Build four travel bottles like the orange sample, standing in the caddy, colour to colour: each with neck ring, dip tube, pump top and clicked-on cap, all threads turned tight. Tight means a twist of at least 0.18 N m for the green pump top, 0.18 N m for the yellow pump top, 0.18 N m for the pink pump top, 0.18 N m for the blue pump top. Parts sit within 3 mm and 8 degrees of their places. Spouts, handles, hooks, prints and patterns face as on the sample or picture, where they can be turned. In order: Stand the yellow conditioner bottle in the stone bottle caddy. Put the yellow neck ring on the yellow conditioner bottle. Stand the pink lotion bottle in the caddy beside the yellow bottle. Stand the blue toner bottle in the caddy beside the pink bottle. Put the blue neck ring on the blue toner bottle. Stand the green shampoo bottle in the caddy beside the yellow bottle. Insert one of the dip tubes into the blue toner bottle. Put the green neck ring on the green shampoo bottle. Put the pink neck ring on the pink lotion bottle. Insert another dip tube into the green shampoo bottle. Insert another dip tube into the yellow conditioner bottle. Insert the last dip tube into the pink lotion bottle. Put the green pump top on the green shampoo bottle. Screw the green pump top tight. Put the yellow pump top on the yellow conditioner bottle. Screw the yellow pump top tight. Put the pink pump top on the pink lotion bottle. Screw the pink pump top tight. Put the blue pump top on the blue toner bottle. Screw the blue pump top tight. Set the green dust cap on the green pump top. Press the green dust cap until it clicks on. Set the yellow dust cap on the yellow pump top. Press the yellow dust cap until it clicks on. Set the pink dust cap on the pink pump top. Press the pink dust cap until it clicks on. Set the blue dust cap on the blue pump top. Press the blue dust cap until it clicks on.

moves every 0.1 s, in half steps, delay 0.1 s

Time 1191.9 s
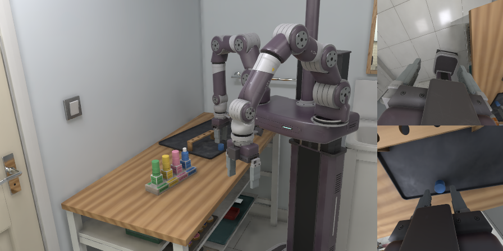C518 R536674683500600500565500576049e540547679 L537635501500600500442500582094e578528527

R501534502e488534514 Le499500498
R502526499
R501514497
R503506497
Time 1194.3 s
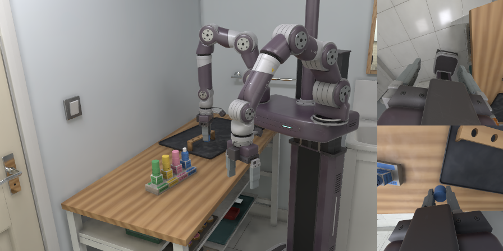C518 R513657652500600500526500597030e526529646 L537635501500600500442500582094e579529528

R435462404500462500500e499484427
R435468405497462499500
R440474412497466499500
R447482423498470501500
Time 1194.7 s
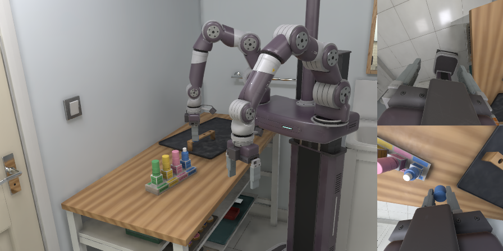C518 R501650635500600501502499600030e526527635 L537635501500600500442500582094e579529528

R459490438498476501500
R470496453498480501500
R480504471498488501500
R489508485498492501500
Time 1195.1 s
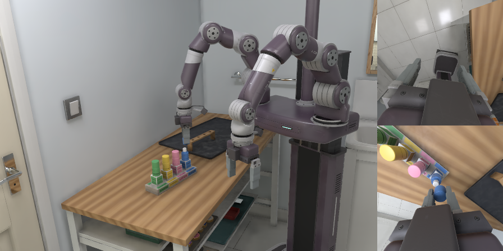C518 R491648622500600501484499599030e523528627 L537635501500600500442500582094e579529528

R496504495
hold
hold
hold
hold
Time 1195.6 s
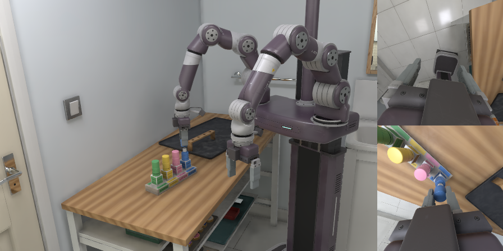C518 R490649620500600500480500598030e522529626 L537635501500600500442500582094e579529528

hold
R504506501
R504512501
R503520501
R502524499
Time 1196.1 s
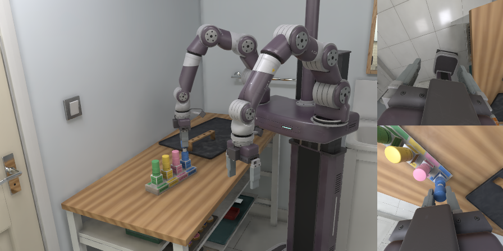C518 R490651620500600500480500598030e521530626 L537635501500600500442500582094e579529528

R502520499
R502514499
R503510501
R503508501
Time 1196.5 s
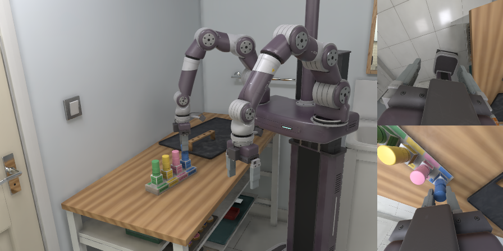C518 R490656620500600500480500598030e518534625 L537635501500600500442500582094e579529528

R503508501
R502508499
R502504499
hold
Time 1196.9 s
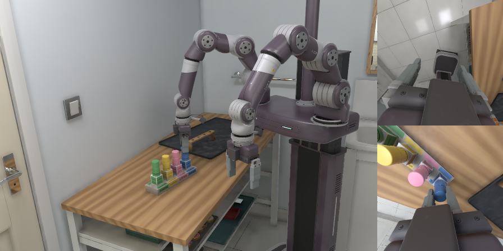C518 R490657620500600500480500598030e518535625 L537635501500600500442500582094e579529528

hold
R503500501500500500510
R503500501500500500509
hold
hold
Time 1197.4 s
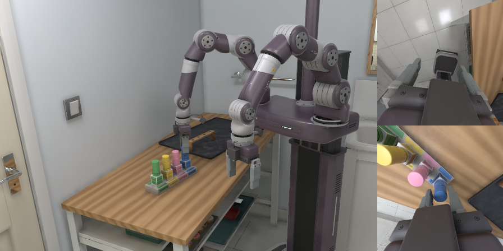C518 R490657620500600500480500598039e517535625 L537635501500600500442500582094e579529528

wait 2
R502486499
R502472499
R503466501
R503470501
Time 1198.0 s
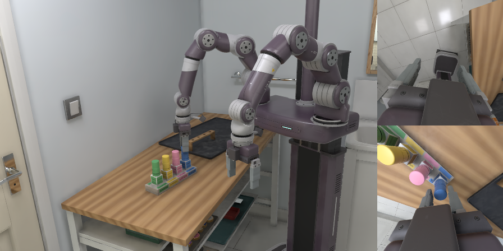C518 R490654620500600500480500598039e520532626 L537635501500600500442500582094e579529528

R503480501
R502490499
hold
hold
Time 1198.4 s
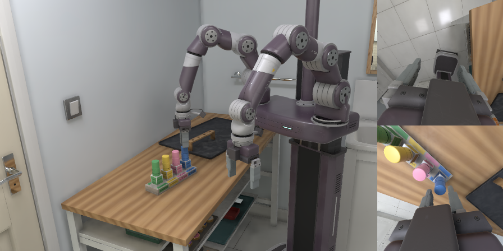C518 R490651620500600500480500598039e521530626 L537635501500600500442500582094e579529528

hold
R503498501498500501475
hold
hold
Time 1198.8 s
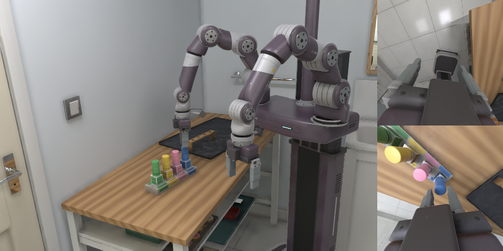C518 R490651620500600499480501598014e521530626 L537635501500600500442500582094e579529528

hold
R503502501
R503508501
R502512499
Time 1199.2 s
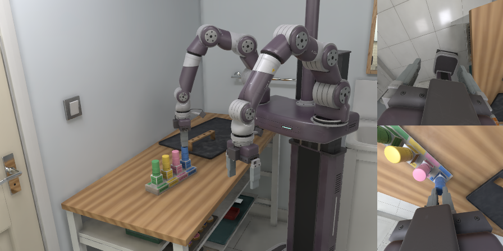C518 R490651620500600499480501598014e521530626 L537635501500600500442500582094e579529528

R502514499
R502518499
R503524501
R502526499
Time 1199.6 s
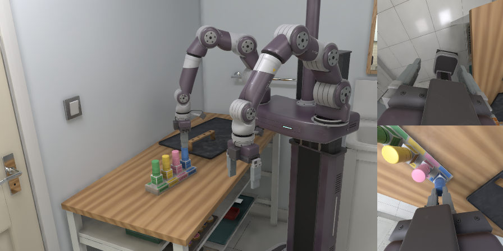C518 R490652620499600500480500598014e520532626 L538635501499600500442500582094e579529528

R502526499
hold
hold
R502502499
R504476505499502498540
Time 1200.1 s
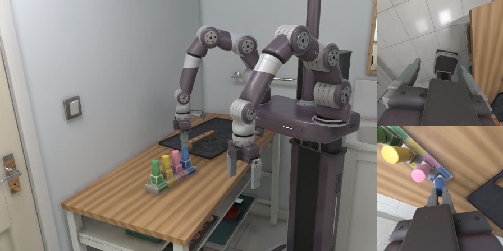C518 R490652620500600500480500598014e520532626 L538635501499600500442500582094e579529528

R503448535500512500540
R507432567500522500540
R520442586500530500540
R528460592500532500535
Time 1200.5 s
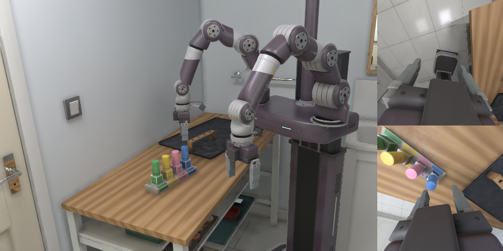C518 R491641631500600499494501600089e527523633 L537635501500600500442500582094e579529528

R531478580500528500500
R531490563502522499500
R527496544502518499500
R523498530502512499500
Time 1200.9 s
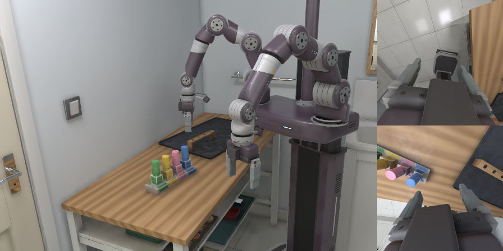C518 R497638645500600499511501599094e532520641 L537635501500600500442500582094e579529528

R516498516502506499500
hold
hold
R500498500500500500500
